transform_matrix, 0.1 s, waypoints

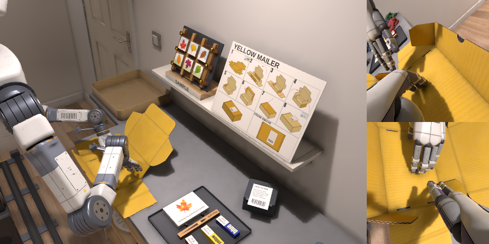R 347 -176 893, -27 -25 -93, 69 62 -37, 30, tips 56 104 74, 28 148 91, 4 150 106, -18 144 98, -40 123 85. L 383 23 835, 1 -3 -100, 10 99 -3, 96, tips 16 10 122, 21 -105 124, 4 -107 125, -13 -107 121, -28 -105 102. Base. Camera -53 -1118 1899, 49 65 -58, 79 -61 -1
right matrix: -0.670 0.690 -0.274 0.347 0.743 0.622 -0.249 -0.176 -0.002 -0.370 -0.929 0.893; gripper: 0.030; thumb: 0.056 0.104 0.074; index: 0.028 0.148 0.091; middle: 0.004 0.150 0.106; ring: -0.018 0.144 0.098; little: -0.040 0.123 0.085
left matrix: -0.995 0.104 0.010 0.383 0.104 0.994 -0.029 0.023 -0.012 -0.027 -1.000 0.835; gripper: 0.096; thumb: 0.016 0.010 0.122; index: 0.021 -0.105 0.124; middle: 0.004 -0.107 0.125; ring: -0.013 -0.107 0.121; little: -0.028 -0.105 0.102
base: 0.000 0.000 0.000

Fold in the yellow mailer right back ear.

right matrix: -0.545 0.785 -0.293 0.351 0.838 0.513 -0.185 -0.144 0.005 -0.347 -0.938 0.879; gripper: 0.032; thumb: 0.055 0.104 0.074; index: 0.029 0.152 0.082; middle: 0.004 0.153 0.102; little: -0.040 0.124 0.084
left matrix: -0.995 0.099 0.001 0.382 0.099 0.995 -0.003 0.026 -0.001 -0.003 -1.000 0.827; gripper: 0.086; thumb: 0.017 0.008 0.122; index: 0.022 -0.105 0.125; middle: 0.002 -0.101 0.127; ring: -0.013 -0.108 0.121
base: 0.000 0.000 -0.001
